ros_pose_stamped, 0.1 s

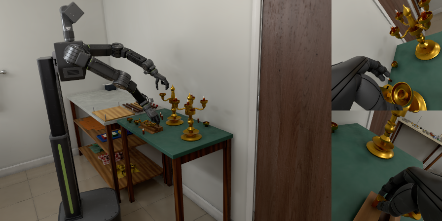R 558 -99 66, 26 8 -96, 31 -95 0, 6, tips 12 30 105, 20 49 106, 4 49 105, -8 34 49, -18 33 44. L 637 -13 288, 2 -5 -100, -82 57 -4, 55, tips 12 -6 104, 20 -73 105, 5 -73 105, -8 -33 55, -18 -33 50. Base. Camera 121 -1830 695, 27 92 -29, 95 -30 -6
right_pose: {position: {x: 0.5580, y: -0.0994, z: 0.0663}, orientation: {x: -0.979, y: -0.153, z: -0.134, w: 0.022}}
right_gripper: {position: 0.0064}
right_thumb: {thumb_x: 0.0118, thumb_y: 0.0297, thumb_z: 0.1049}
right_index: {index_x: 0.0205, index_y: 0.0485, index_z: 0.1060}
right_middle: {middle_x: 0.0045, middle_y: 0.0489, middle_z: 0.1052}
right_ring: {ring_x: -0.0080, ring_y: 0.0337, ring_z: 0.0494}
right_little: {little_x: -0.0176, little_y: 0.0332, little_z: 0.0445}
left_pose: {position: {x: 0.6367, y: -0.0131, z: 0.2884}, orientation: {x: 0.461, y: -0.887, z: 0.026, w: 0.004}}
left_gripper: {position: 0.0547}
left_thumb: {thumb_x: 0.0123, thumb_y: -0.0056, thumb_z: 0.1044}
left_index: {index_x: 0.0201, index_y: -0.0729, index_z: 0.1053}
left_middle: {middle_x: 0.0052, middle_y: -0.0729, middle_z: 0.1053}
left_ring: {ring_x: -0.0082, ring_y: -0.0332, ring_z: 0.0551}
left_little: {little_x: -0.0183, little_y: -0.0333, little_z: 0.0495}
base: {forward: 0.0000, left: 0.0000, turn_left: 0.000}

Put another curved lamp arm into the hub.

right_pose: {position: {x: 0.5484, y: -0.1148, z: 0.1011}, orientation: {x: -0.972, y: -0.189, z: -0.134, w: 0.031}}
right_gripper: {position: 0.0000}
right_thumb: {thumb_x: 0.0144, thumb_y: 0.0485, thumb_z: 0.0982}
right_index: {index_x: 0.0183, index_y: 0.0386, index_z: 0.1025}
right_middle: {middle_x: 0.0043, middle_y: 0.0410, middle_z: 0.1016}
right_ring: {ring_x: -0.0080, ring_y: 0.0347, ring_z: 0.0477}
right_little: {little_x: -0.0177, little_y: 0.0342, little_z: 0.0437}
left_pose: {position: {x: 0.6364, y: -0.0133, z: 0.2885}, orientation: {x: 0.461, y: -0.887, z: 0.025, w: 0.003}}
left_gripper: {position: 0.0554}
left_thumb: {thumb_x: 0.0124, thumb_y: -0.0050, thumb_z: 0.1044}
left_index: {index_x: 0.0200, index_y: -0.0723, index_z: 0.1054}
left_middle: {middle_x: 0.0051, middle_y: -0.0731, middle_z: 0.1053}
left_ring: {ring_x: -0.0082, ring_y: -0.0332, ring_z: 0.0552}
left_little: {little_x: -0.0181, little_y: -0.0332, little_z: 0.0493}
base: {forward: 0.0002, left: -0.0002, turn_left: 0.000}
